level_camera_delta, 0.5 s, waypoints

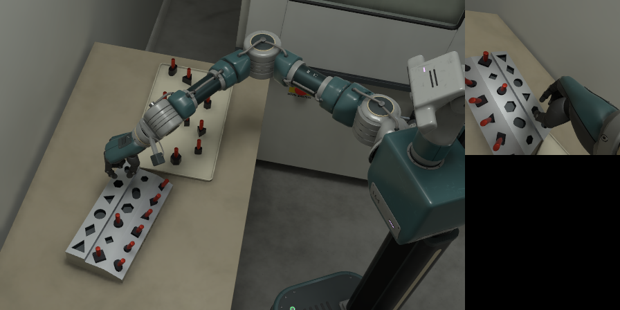R -158 1286 913, 0 100 0, -99 -1 -14, 11, tips 15 28 124, 15 65 126, 7 43 74, -10 40 66, -21 39 59. Base. Camera 2213, 8 79 61, 100 -10 0

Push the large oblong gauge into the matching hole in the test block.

R541510700500547499499t500500500i500500500m500500500r500500499l499500500 B500500500
